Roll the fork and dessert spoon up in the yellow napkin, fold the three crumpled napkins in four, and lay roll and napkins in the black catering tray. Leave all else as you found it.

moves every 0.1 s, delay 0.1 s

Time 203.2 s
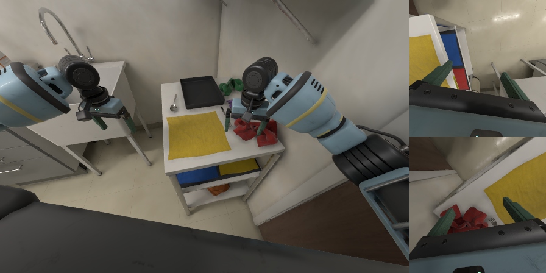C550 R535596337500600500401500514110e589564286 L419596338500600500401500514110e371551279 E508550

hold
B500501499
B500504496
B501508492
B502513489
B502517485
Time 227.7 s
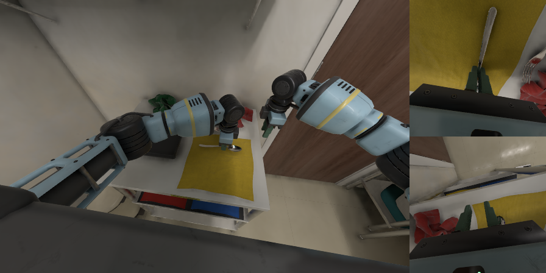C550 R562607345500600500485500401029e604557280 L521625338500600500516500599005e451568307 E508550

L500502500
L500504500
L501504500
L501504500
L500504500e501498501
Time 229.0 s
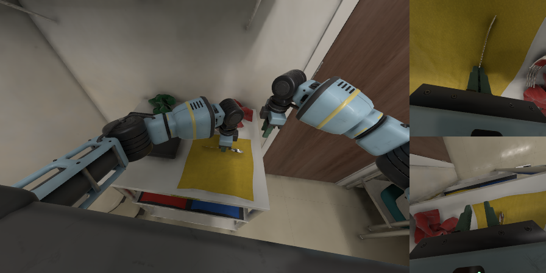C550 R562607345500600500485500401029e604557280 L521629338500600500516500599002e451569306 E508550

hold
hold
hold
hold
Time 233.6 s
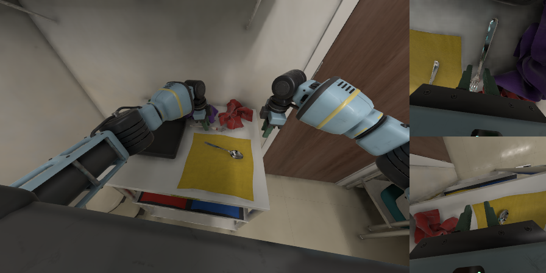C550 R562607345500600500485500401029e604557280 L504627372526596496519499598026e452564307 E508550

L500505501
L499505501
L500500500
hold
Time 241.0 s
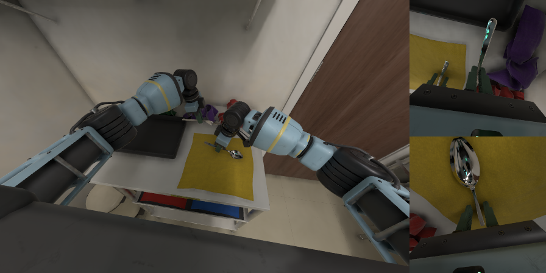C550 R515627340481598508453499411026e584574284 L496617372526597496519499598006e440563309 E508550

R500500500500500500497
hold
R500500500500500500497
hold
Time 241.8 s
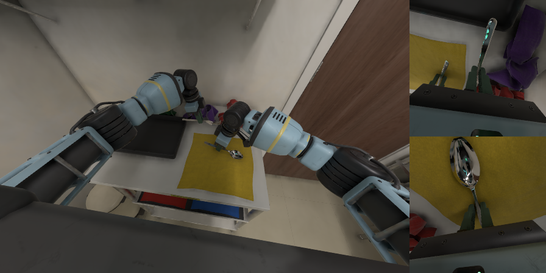C550 R515627341481598508453499411014e584574284 L496617372526597496519499598006e440563309 E508550

R500500500500500500497
hold
hold
hold
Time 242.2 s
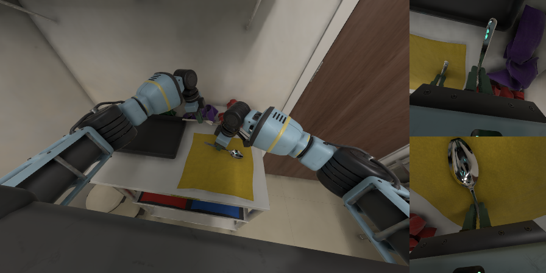C550 R515627341481598508453499412008e584574284 L496617372526597496519499598006e440563309 E508550

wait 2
R500500499500499500500
R499499499500498500500
R499499499500497500500
R499499499500495500500
R498499499500494500500
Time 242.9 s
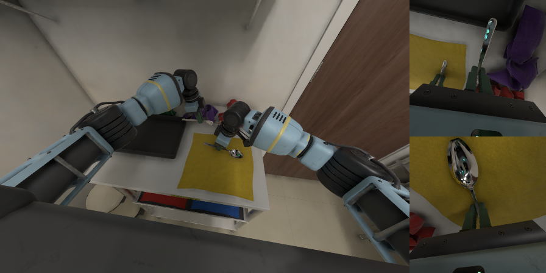C550 R515627340481598508455499411008e584574284 L496617372526597496519499598006e440563309 E508550

R497499499500493500500
R497499499500493500500
R498499498500493500500
R498500498500493500500
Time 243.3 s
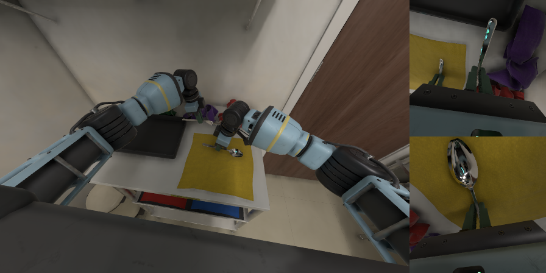C550 R514627340481598506464499407008e583573285 L496617372526597496519499598006e440563309 E508550

R498500499500493500500
R497500499500493500500
R497501499500493500500
R498501499500494500500
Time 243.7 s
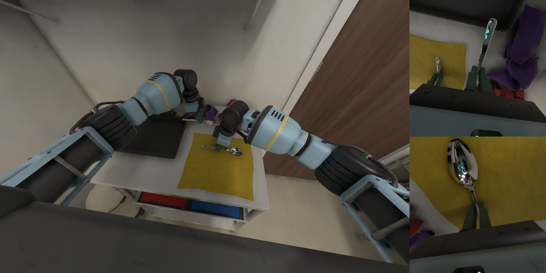C550 R513627339480598504476499403008e582573285 L496617372526597496519499598006e440563309 E508550

R498501499500495500500
R499501499500496500500
R499501499500497500500
hold
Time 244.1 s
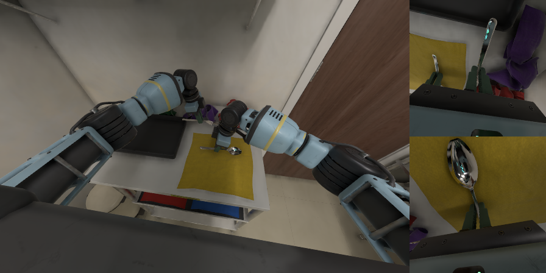C550 R512627339480598502484499401008e582573285 L496617372526597496519499598006e440563309 E508550

hold
hold
R500500500500500500518
hold
hold
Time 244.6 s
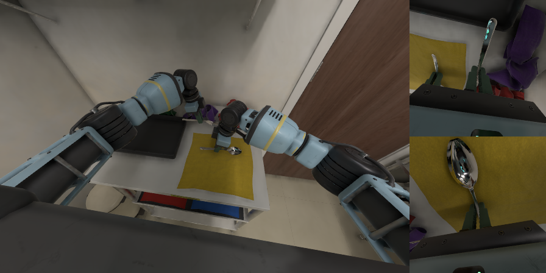C550 R512627338480598502485499401011e581573285 L496617372526597496519499598006e440563309 E508550

hold
hold
hold
R501494500
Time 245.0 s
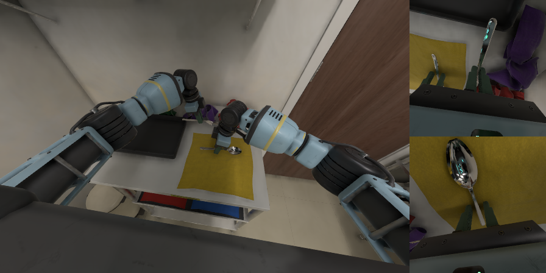C550 R512627338480598502485499401026e581573285 L496617372526597496519499598006e440563309 E508550

R502488500
R504482500
R507480500
R512481501
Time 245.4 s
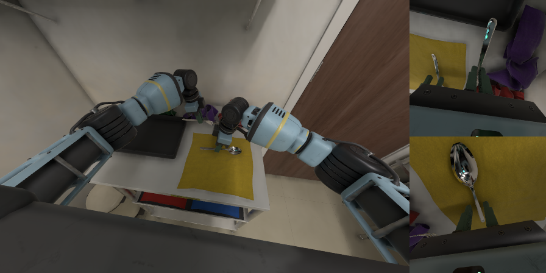C550 R513623338480598502485499401026e583571286 L496617372526597496519499598006e440563309 E508550

R517485502501500499500
R525489504501500498500
R530491504e519490496
R532493505500500499500
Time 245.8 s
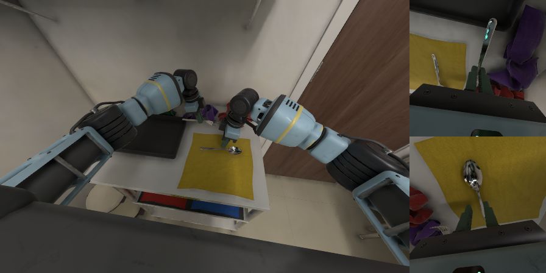C550 R519616339481598503485500401026e588568285 L496617372526597496519499598006e440563309 E508550

R531496505500500499503
R525499504500500499500
R518499503500500499500
R509500501
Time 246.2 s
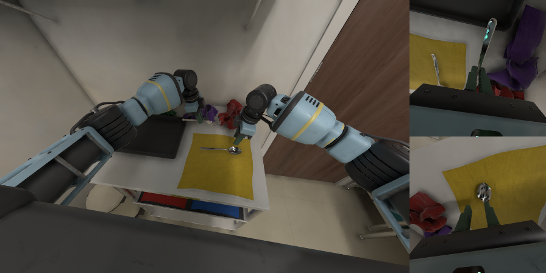C550 R534614342482598503485501401029e596566283 L496617372526597496519499598006e440563309 E508550

R503500500
hold
hold
R507500502 L503500496
R516500503 L506499490
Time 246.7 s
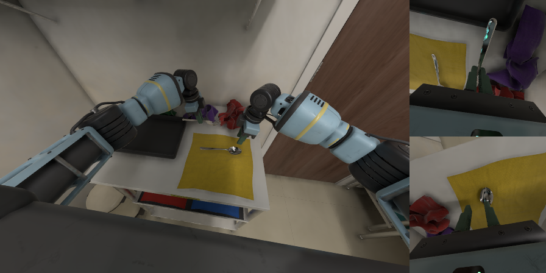C550 R536614342483598503485500401029e597565282 L496617372526597496519499598006e440563309 E508550

R526499504500500499500 L510500484500501500500
R531499505 L513500479500502499500
R534498506499500498500 L515500475
R532498506 L517499472500501499500
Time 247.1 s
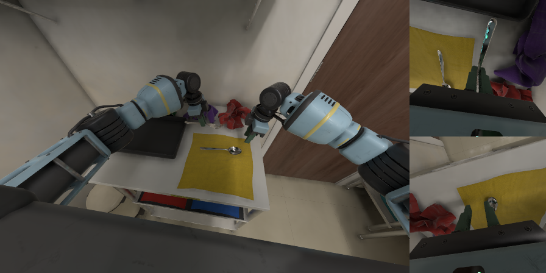C550 R546613344484599503485501401029e602565280 L500617366526596496520499598006e436566309 E508550

R524499505500500499500 L519500471500502499500
R516500502500500499500 L519501471500502499500
R508500501 L519504471499502499500
R504500501 L519506472499502498500
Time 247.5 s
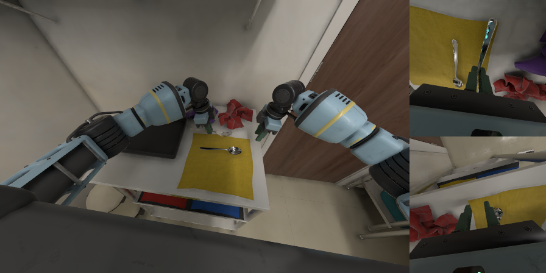C550 R557613346486599502485500401029e605564278 L508617353527596496522498598006e433570307 E508550

R502500501 L517508475499502498500
L515508479499502499500
R501500500 L512507484
L508506489499501499500
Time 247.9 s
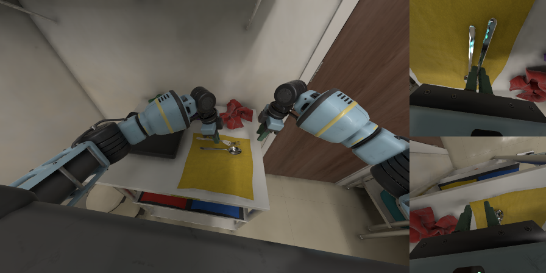C550 R558613346486599502485500401029e606563278 L515620342529596494525499597006e434574306 E508550

R500500500 L503503495e499500501
hold
L500499500
hold
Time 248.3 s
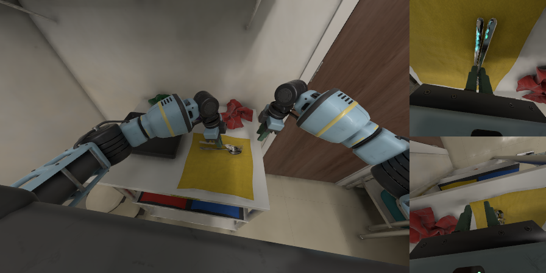C550 R558613346486599502485500401029e606563278 L517621339529595493526499597006e434575305 E508550

L500500500
L500501500
hold
L501502500500499500500
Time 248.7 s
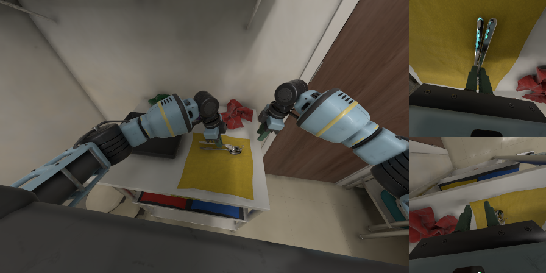C550 R558613346486599502485500401029e606563278 L517621339530595493526499597006e434575305 E508550

L501503500
L501504500
L501504500500499500500
L501504500
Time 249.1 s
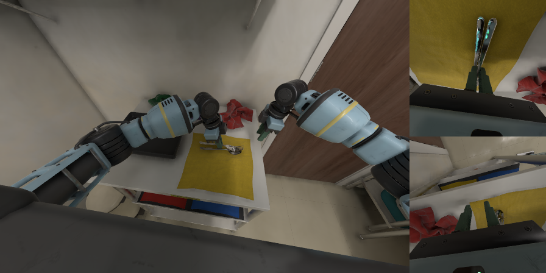C550 R558613346486599502485500401029e606563278 L517622339530595493525499597006e434575305 E508550

L501504500500499501500
hold
L500502499
L500501500
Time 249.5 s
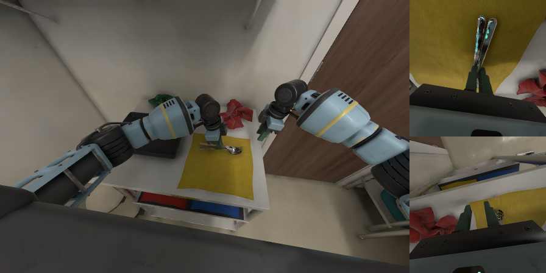C550 R558613346486599502485500401029e606563278 L518624339529596493523500597006e435576305 E508550

hold
hold
hold
L500500500500500500520
hold
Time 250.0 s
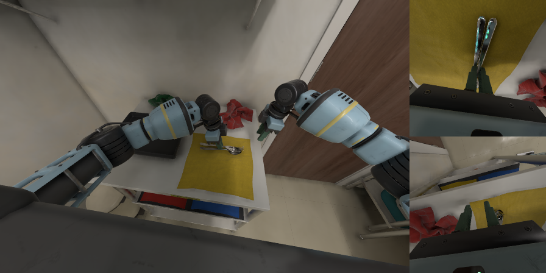C550 R558613346486599502485500401029e606563278 L518624339529596494523500597006e435576305 E508550

hold
hold
hold
hold
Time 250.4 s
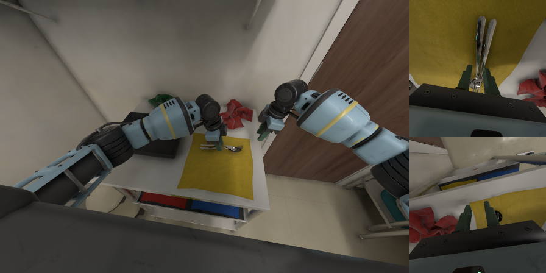C550 R558613346486599502485500401029e606563278 L518624339529596494523500597026e435576305 E508550

hold
R499500500 L498493500500499501500
R498501501e499496502 L496487501501498503500
R495502502500500499500 L493486503502498505500
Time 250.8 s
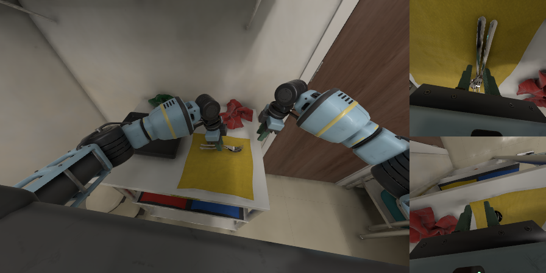C550 R558613346486599502485500401029e606563278 L518623339528596494523500597026e435575305 E508550

R491504502500500498500 L489489506502497507500
R485507504499500497500 L482494514501497508500
R480509506499500496500 L476498522501498508500
R477511507500500495500 L473501527501498509500
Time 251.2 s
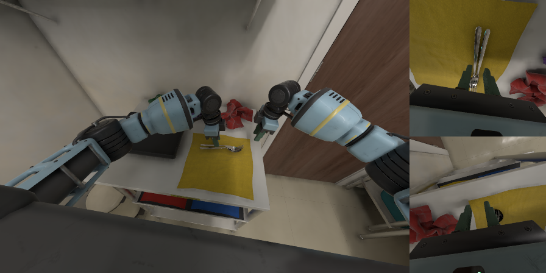C550 R554615347489599501485500401029e602563280 L513619342519598497519499598026e435571307 E508550

R477513506500501494500 L475503527501498509500
R481515504499501494500 L480508522501498508500
R486516503499500496500 L484513516501499507500
R491515502500500497500 L489513511501499506500
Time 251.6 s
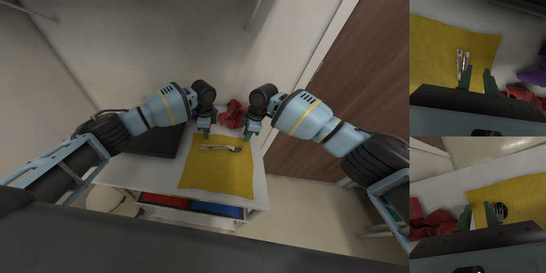C550 R545620349497600500484500401029e591564285 L502620353507600499516500599026e437567308 E508550

R494511501500500498500 L493511508501499504500
R496505501 L497506504
hold
R500500500 L500500500
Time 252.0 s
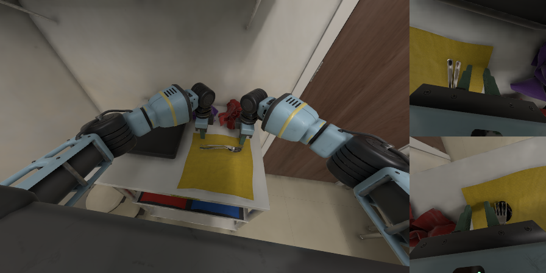C550 R542625350500600500484500401029e586566286 L499625357501600499515500599026e439568308 E508550

hold
hold
R500501500 L500501500
L500502500
R500502501 L500503500500500501500
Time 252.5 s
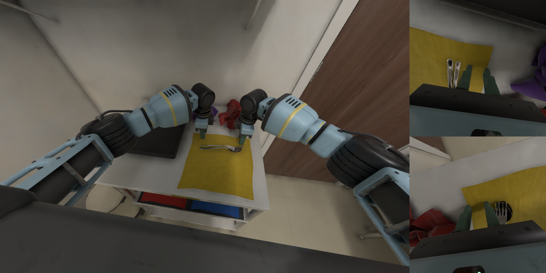C550 R542625350500600500484500401029e586566286 L498625357501600500515500599026e439568308 E508550

R500503501 L501504501
R500504501500499500500 L501504501
R500504501 L500504501
L500503501501500500500
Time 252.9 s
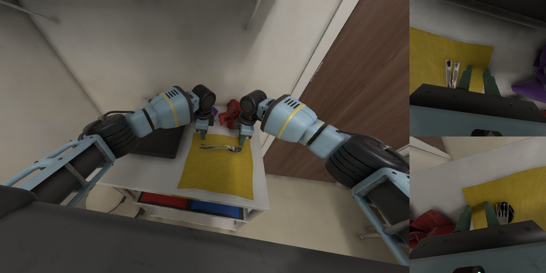C550 R542627350500600500485500401029e586566286 L499627357500600500515500599026e440568308 E508550

R501502500 L500502500
L499501500
hold
hold
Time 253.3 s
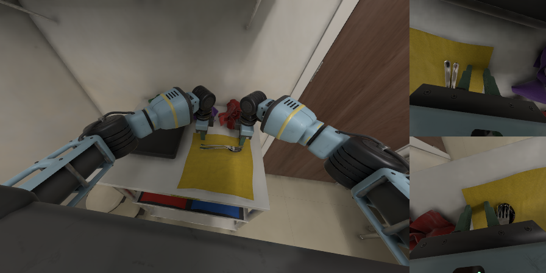C550 R542627351500600500485500401029e586567286 L499628357500600500515500599026e440569307 E508550

hold
L500501500
R500502500 L500502500
R500503500 L501503500
R499504500 L500503500
R500503500 L500503500
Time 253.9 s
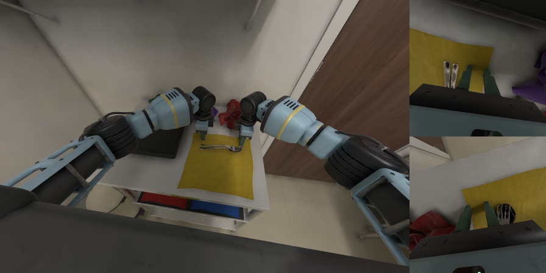C550 R542628351500600500485500401029e586567286 L499628357500600500515500599026e440569307 E508550

R500504500500500500497 L500504500
R500504500500500500496 L500504500
L500505500
R500504500500500500503
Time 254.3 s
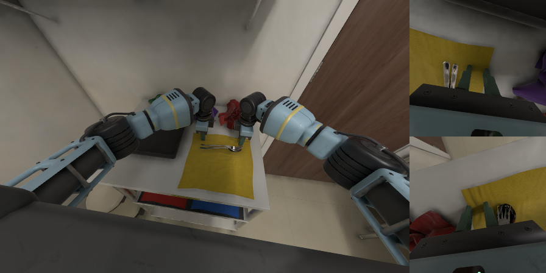C550 R542628351500600500485500401025e585567287 L499629358500600501515499599026e441570308 E508550

L500504500
hold
hold
L500503500
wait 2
R501504500500500500493 L500503500500500500493
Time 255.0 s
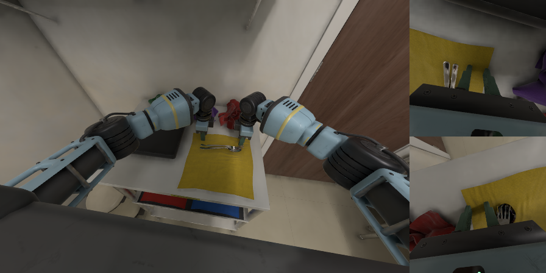C550 R542628351500600500485500401028e585567287 L499629358500600500515500599026e441569308 E508550

R500504499 L500504499
R500503498500500500495 L500504498500500500490
R500503498 L499503498
R500504498500500500496 L499503498500500500497
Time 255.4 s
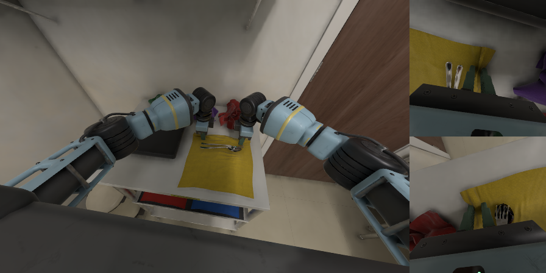C550 R542628350500600500485500401017e586568286 L499629357500600501515499599014e440570307 E508550

R500504497 L499504498
R500504497499500499496 L500504498499500500497
L500504497
R500504498500500500497 L499504497500500501497
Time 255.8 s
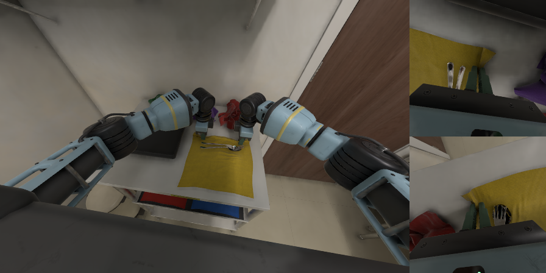C550 R541628350500600500485500401008e586568286 L499629356500600500515500599006e439570307 E508550

R500504497
L499504497
R501504498 L499504497499500500500
R500504497
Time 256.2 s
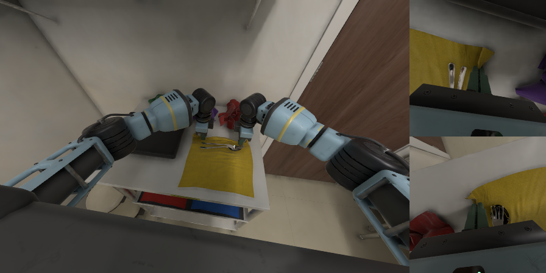C550 R541628349500600501485501401002e587568286 L498629355500600501515499599002e439570307 E508550

hold
R501504499 L500503499
hold
hold
L499504499
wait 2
R501502499 L500502499500500500500
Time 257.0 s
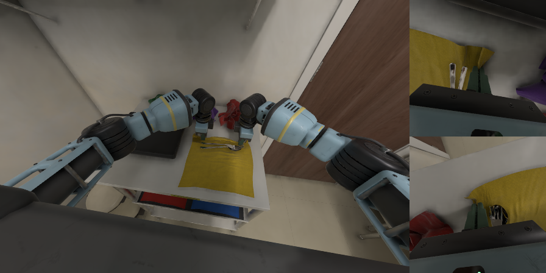C550 R541628348500600501485501401002e587568286 L498629355500600501515499599002e438570307 E508550

R501499499501500499500 L500499499501500500500
R501495499502500499500 L499495499502500500500
R500491499503500500500 L499491498503500500500
R499489497503500500500 L500490497504500499500
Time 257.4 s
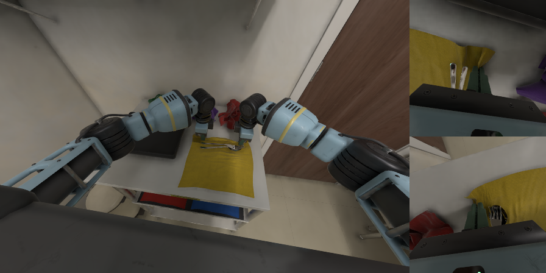C550 R541627348501600502485502401002e588568285 L498628354500600502515498599002e437570307 E508550

R500489496504500499500 L500490496504500499500
R500490496505500499500 L499491495505500499500
R499491496505500499500 L499492495506500499500
R499492495506500499500 L499494494506500499500
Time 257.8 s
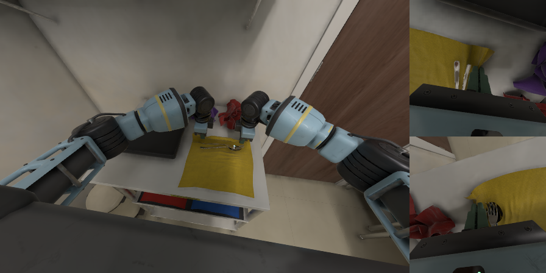C550 R541622347502600509485509401002e593566284 L498624353501600509515491598002e432570307 E508550

R499493493507500499500 L499494492507500499500
R499495491507500499500 L498495491507500499500
R498496491507500499500 L499497491507500499500
R498497492507500499500 L499498491507500499500
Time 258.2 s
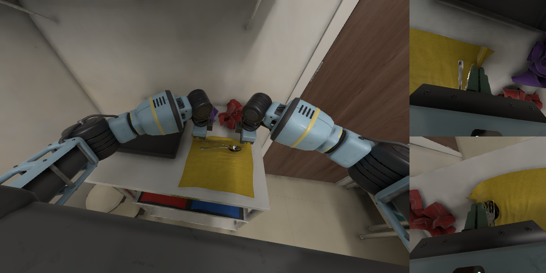C550 R541619344503598519485519403002e597566282 L497621350503598519515480597002e426570306 E508550

R498499492507500499500 L499499491507500499500
R499500492507500499500 L498500492507500499500
R499500492507500499500 L499500492507500499500
R499500492507500499500 L499500493507500499500
